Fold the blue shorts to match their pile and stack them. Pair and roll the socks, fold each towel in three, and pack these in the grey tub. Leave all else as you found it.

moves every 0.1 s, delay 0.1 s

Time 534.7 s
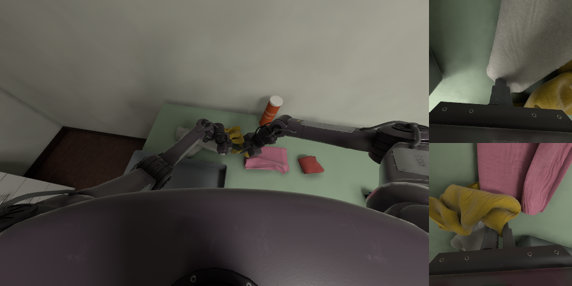C562 R536680332465593507521516404007e606573286 L518694338530595496519498598000e451609281 E500562

R510495497
R510495497 L492520494
R511495497499499499500
R510495497
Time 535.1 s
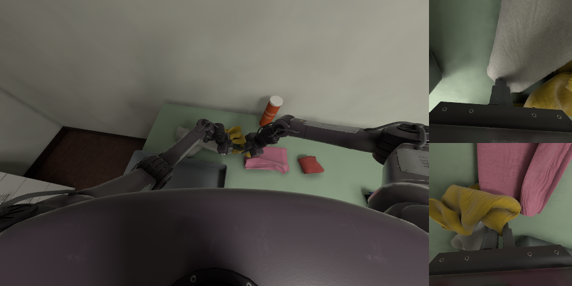C562 R537679332465593507522516404007e608572285 L519694338530595496519498598000e451609281 E500562

R510494497 L490521495
hold
hold
hold
hold
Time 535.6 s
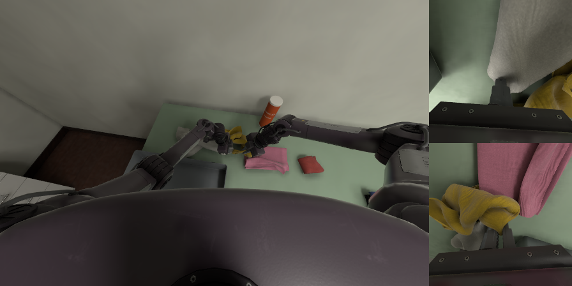C562 R538679332465593507522516404007e608572285 L519694338531595496519498598000e452609282 E500562

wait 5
R507494498
R507493498
R508491498
R507491499
R507490499
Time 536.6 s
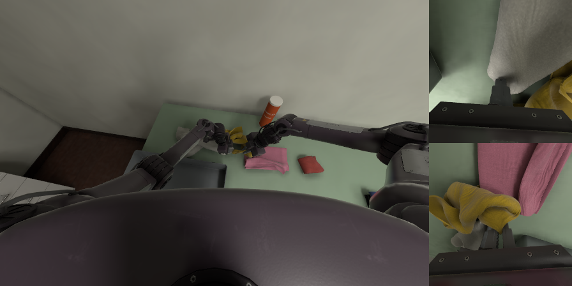C562 R538678332464593507522516404007e609571285 L520694338531595496519498598000e452609282 E500562

R507489499499499498500
R508489499
R508488499
R508488499
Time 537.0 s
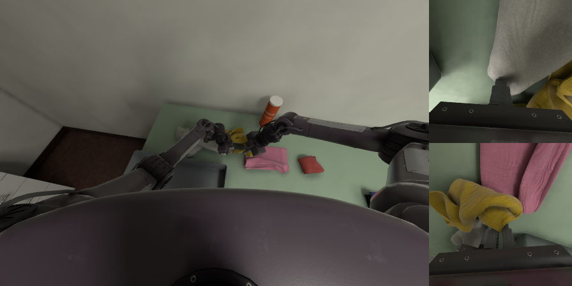C562 R538675331465593506523515404007e609570284 L520694338531595496519498598000e452609281 E500562

R508488499
R508487499
R508487499500499498500 L485522495
R509486499
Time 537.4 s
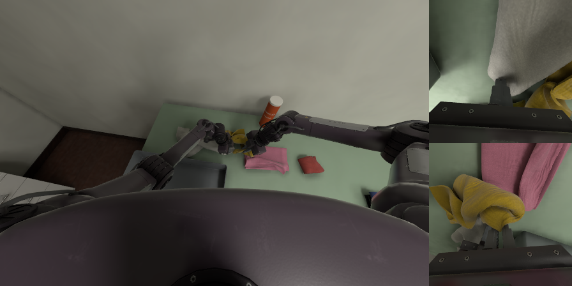C562 R538673331465593506524516404007e610570284 L521694338532595495520498598000e452609281 E500562

R509485499 L484523495
R509485500
R509485500
R508486501499500498500
